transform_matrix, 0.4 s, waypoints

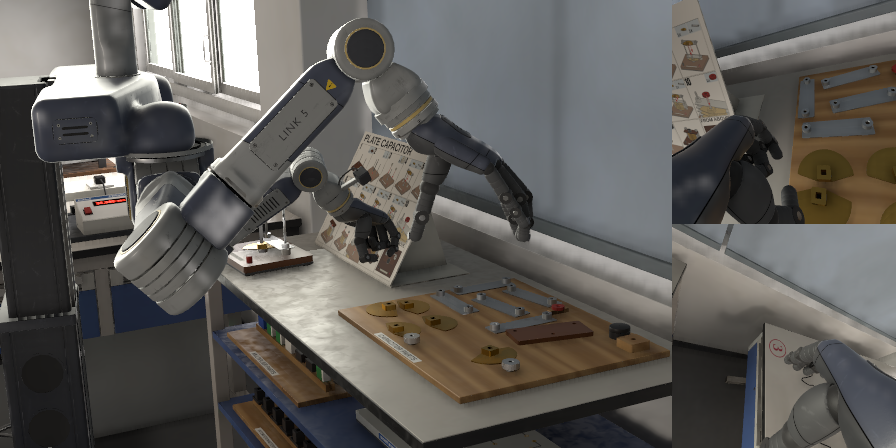R 401 -492 359, 0 0 -100, 97 -26 0, 96, tips 15 -12 123, 21 106 124, 4 106 125, -13 107 122, -28 104 102. L 500 280 102, 17 -24 -95, -81 -58 0, 19, tips 17 -23 107, 17 -71 108, 6 -43 74, -10 -40 66, -21 -39 60. Base. Camera 22 -1565 651, 20 95 -24, 97 -22 -5
right matrix: 0.258 0.966 -0.002 0.401 0.966 -0.258 -0.003 -0.492 -0.003 -0.001 -1.000 0.359; gripper: 0.096; thumb: 0.015 -0.012 0.123; index: 0.021 0.106 0.124; middle: 0.004 0.106 0.125; ring: -0.013 0.107 0.122; little: -0.028 0.104 0.102
left matrix: 0.555 -0.813 0.174 0.500 -0.776 -0.582 -0.243 0.280 0.298 0.000 -0.954 0.102; gripper: 0.019; thumb: 0.017 -0.023 0.107; index: 0.017 -0.071 0.108; middle: 0.006 -0.043 0.074; ring: -0.010 -0.040 0.066; little: -0.021 -0.039 0.060
base: 0.000 0.000 0.000

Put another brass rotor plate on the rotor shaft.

right matrix: 0.258 0.966 -0.001 0.401 0.966 -0.258 -0.003 -0.492 -0.003 0.000 -1.000 0.359
left matrix: 0.166 -0.985 0.047 0.480 -0.938 -0.173 -0.300 0.144 0.304 0.006 -0.953 0.047; middle: 0.006 -0.043 0.075
